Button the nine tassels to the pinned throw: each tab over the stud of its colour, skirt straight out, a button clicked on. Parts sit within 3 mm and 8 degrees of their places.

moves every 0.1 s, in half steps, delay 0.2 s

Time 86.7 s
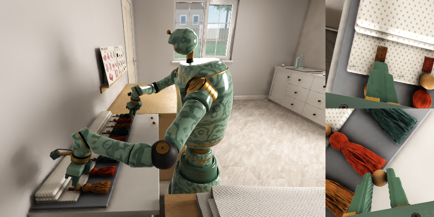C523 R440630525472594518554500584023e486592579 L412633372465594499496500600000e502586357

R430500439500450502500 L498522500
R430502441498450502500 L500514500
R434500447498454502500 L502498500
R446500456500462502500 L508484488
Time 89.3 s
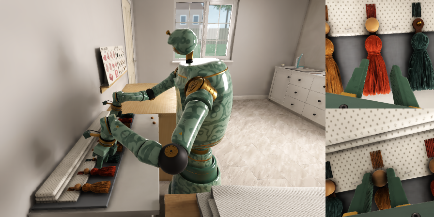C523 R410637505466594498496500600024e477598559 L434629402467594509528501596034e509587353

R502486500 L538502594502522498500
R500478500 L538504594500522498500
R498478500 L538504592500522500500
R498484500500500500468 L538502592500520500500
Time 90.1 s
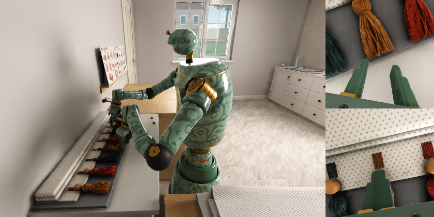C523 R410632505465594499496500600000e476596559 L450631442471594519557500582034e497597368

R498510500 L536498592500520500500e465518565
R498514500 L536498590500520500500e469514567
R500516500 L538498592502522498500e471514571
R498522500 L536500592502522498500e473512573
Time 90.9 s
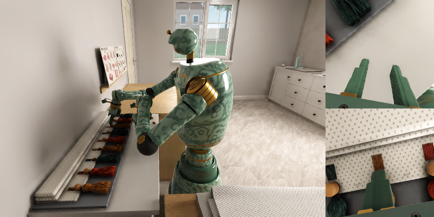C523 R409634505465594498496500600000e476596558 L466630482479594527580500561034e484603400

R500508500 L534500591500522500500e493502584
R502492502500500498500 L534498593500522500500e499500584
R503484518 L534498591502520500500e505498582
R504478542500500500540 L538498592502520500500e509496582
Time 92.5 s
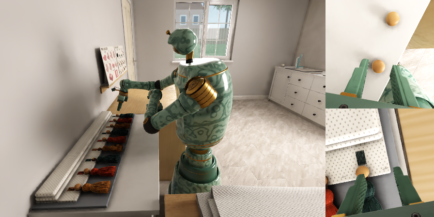C523 R412627560466594499496500600043e495587591 L483635527490594533596500529034e488603439

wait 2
R502498500
L500502500
L500514500
L502526500
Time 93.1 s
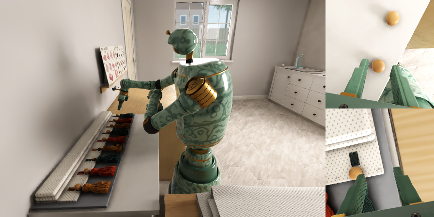C523 R412627561466594499496500600043e495587592 L483635527490594533596500529034e488603439

L502530500
L502530500
L500524498
L500516498
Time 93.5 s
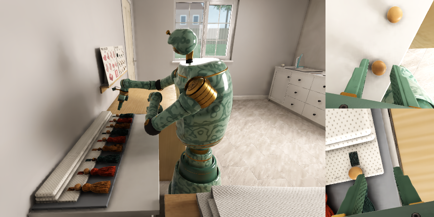C523 R412627561466594499496500600043e495587592 L483640527490594532596500530034e489605439

L500508500
L502504500500500500466
hold
hold
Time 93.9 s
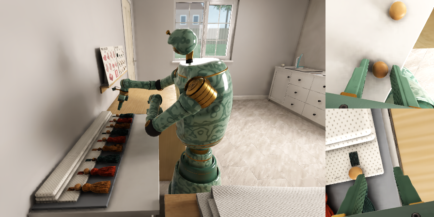C523 R412627561466594499496500600043e495587592 L483644527490594532596500529023e490606438

hold
L500496500
L500482500
R502498498500502500500 L500468500
R514500497500512502500 L496454494500498500500
R530502495500524502491 L493448484500496500500e486486495
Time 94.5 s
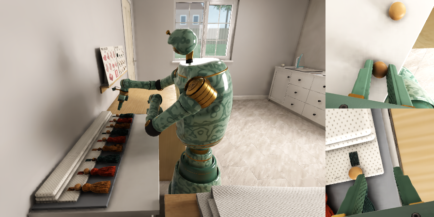C523 R412628561466594499496500600043e495587592 L483642527490594533596500529023e490606438

R552504490500538502500 L480452461500488500500e481490475
R569506489502550504500 L463466436500478500500e476494451
R577508485502558504500 L448482412500470500500e477498427
R581508485502564504500 L436494395498464500500e484502411
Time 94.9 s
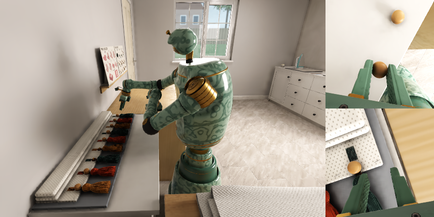C523 R418628560465594505514500599034e499587594 L481632523488594532594500534023e486603436

R583508485502566504500 L433500387498462500500e490502406
R585508485504566502500 L431502385498460500500e494498404
R585506485504566502500 L433502385498460500500e500494406
R585502485504564502500 L433502387498460500500e506492410
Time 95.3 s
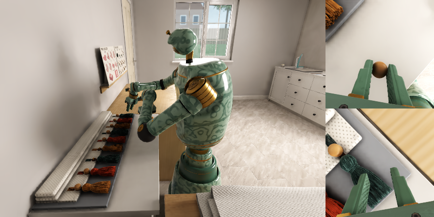C523 R435630557467592521556501583034e503587597 L468630502481594529583500556023e483603418

R585500485504564500500 L433502387498460500500e510492414
R583500483504564500500e460462494 L433500387500462500500e513490418
R583498483506566500500e448440496 L433500387500462500500e517486425
R583498487506566498500e446430492 L435500387498462500500e519484433
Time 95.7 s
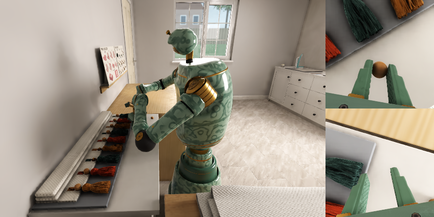C523 R453631554479591536588501548034e500586596 L454630477473594522563500578023e483602398

R581504489506562498500e456442490 L434502389498462500500
R575508489506558498500 L433502387500460500500
R558514490504546498500 L433500387500460500500
R540518492502532498500 L434498389498462502500
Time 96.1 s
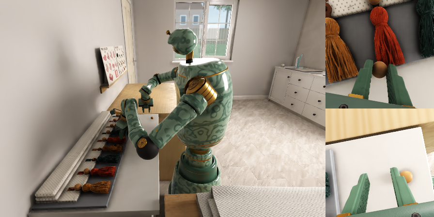C523 R470631551498589545600501503034e491573595 L439630453469594514539500592023e487599383

R522514497500516498500 L438498395498464502500
L442500404498466500500
L455502424500474500500
L470502447500482502500
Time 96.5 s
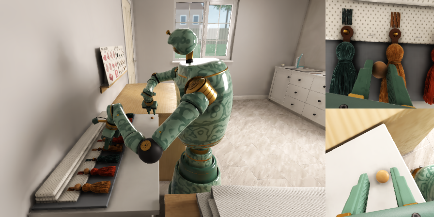C523 R480635549510588546598501478034e488573593 L425630429466594504511500599023e490594374

L485502473
hold
hold
hold
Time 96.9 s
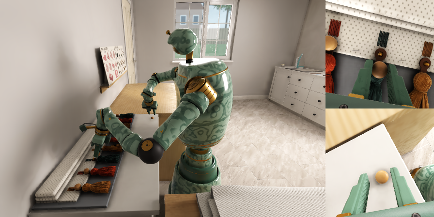C523 R480635549510588546597500478034e489573593 L418631417466594499497499600023e491592371

R500514498 L490502500
R500528498 L478506499500498500500
R500532500 L474510501
R500530502 L480512501
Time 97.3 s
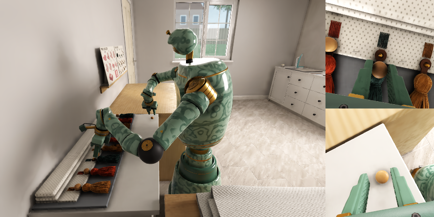C523 R480637549510588546598500478034e489575593 L416631416466594499497500600023e490593373

R502524500 L490512500
R502516500 L498512498
R502508500500500500500 L502514500
R502504500500500500466 L502512500
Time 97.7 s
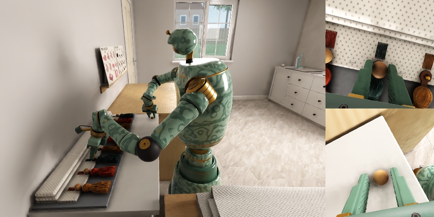C523 R479643549510588546597500478034e490578592 L412634417466594499496500600023e489593374

R500502498 L500508500
L500506500500500500510
R500498500 L502502500500500500508
R500494500 L502498500
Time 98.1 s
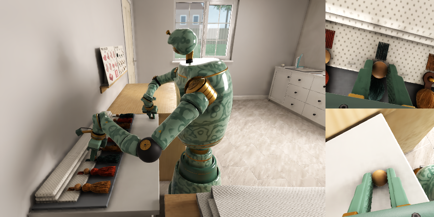C523 R480644549510588546597500478023e490579592 L412636417466594499496500600023e489594375

R500482500 L500486500
R500468500 L500478500
R500454496500498500500 L500478500
R494448488500494500500 L498482500500500500469e496498504
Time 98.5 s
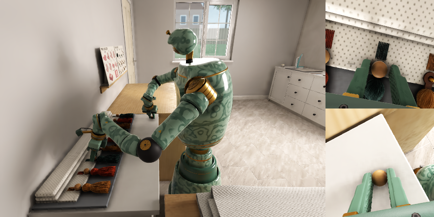C523 R479642549510588546597500478023e490578592 L412636417466594499496500600031e489594375

R483454469500482498500 L498488500
R472468449500472498500 L498496500
R459484428500460500500e435488433
R451494414500452500500e431488417 L498502500
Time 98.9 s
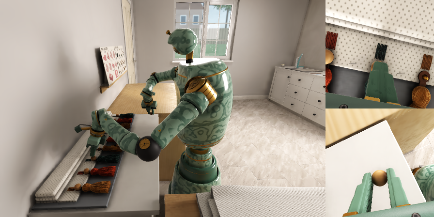C523 R478632546507588546599500484023e485571591 L412632417466594499496500600000e489593375

R450498410500450500500e441494416 L498510500
R450500410498448502500e455500420 L498514500
R450500408498448502500 L498516500
R448500408498448500500e473514431 L498520500
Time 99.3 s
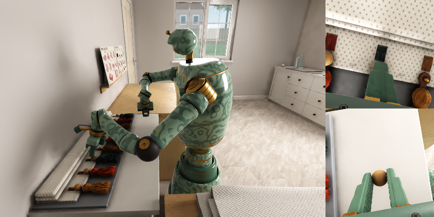C523 R468630529493588547599499517023e471569574 L411633416466594499496500600000e488593375

R446502410498448500500e481518437 L498524500
R446502410498448500500e490530444 L498526500
R446500408498448500500e500544448 L498524500
R446502408498446500500e506556450 L498520500
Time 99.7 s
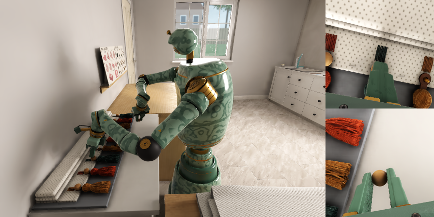C523 R457630509475588540585499553023e464571558 L411633416465594499496500600000e488594376

R446502410498446502500e512560452 L500506500
R444502410498448502500e516560453 L504490498
R446500410498448502500 L510478488
R450500410498448502500 L521466475500500500540
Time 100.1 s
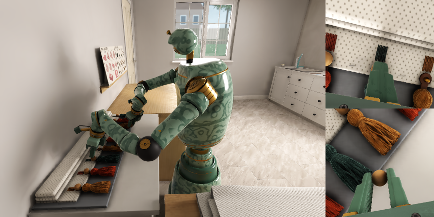C523 R446630489462588528558499581023e465581546 L411633416466594499496500600000e488594375

R450498412498448502500 L534454455500500500540
R448500412498446502500 L542444442500500500540
R448500410498446502500 L549438432500500500540
R450500412498448502500 L553434428500500500540
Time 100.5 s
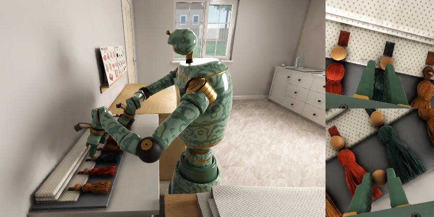C523 R433630467455589509518499598023e468589532 L417625409466594499496500600040e493589366

R451500416498450502500 L555432426500500498540
R453500422498454502500 L553430424
R462500440496464500500 L551434428
R474500461496476500500 L547440436
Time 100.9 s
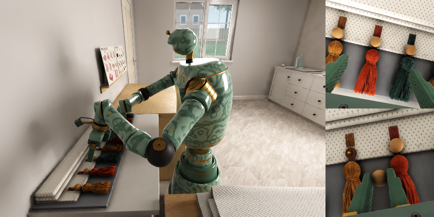C523 R422630448454589492481499598023e468585520 L428611394465594499496500600109e504579352

R485500481498486502500 L538452452
L527466467
L513484483
L504494492
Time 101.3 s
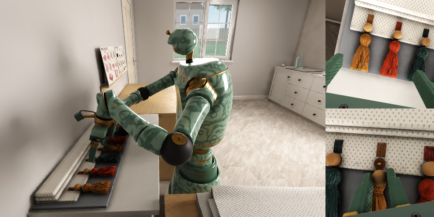C523 R418630440456588484466500594023e468583517 L436601383465594499496500600109e512571345

hold
hold
R488504498
R476508493
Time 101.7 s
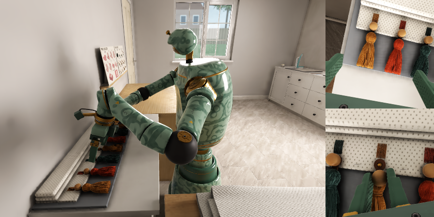C523 R418631440456588484465500594023e468584517 L438598380466594499496500600109e514570344

R476510491
R482512493
R488514498
R496514498500500500500
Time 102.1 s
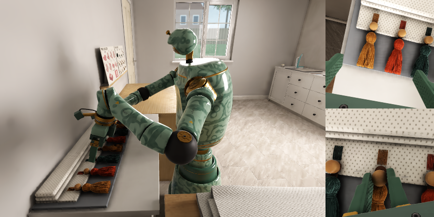C523 R413633439456588484465500594023e469583513 L438599380466594499496500600109e514570344

R502514500
R502512500
R500508500
R500504500500500500510
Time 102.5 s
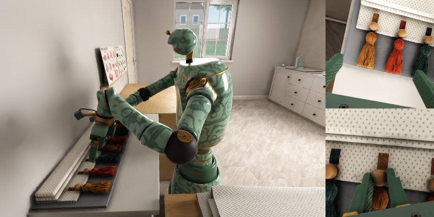C523 R412636439456588484466500594023e469583512 L438599380466594499496500600109e514570344

R502500502500500500509
R502496502
R500488500
R500478500
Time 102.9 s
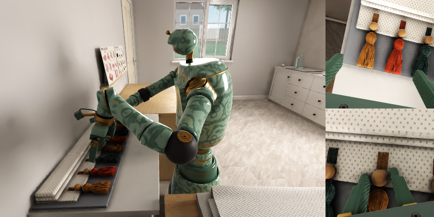C523 R412637439456588484466500594032e470584512 L438599380466594499496500600109e514570344

R500478500
R500484500500500500468
R500490500
R498494498
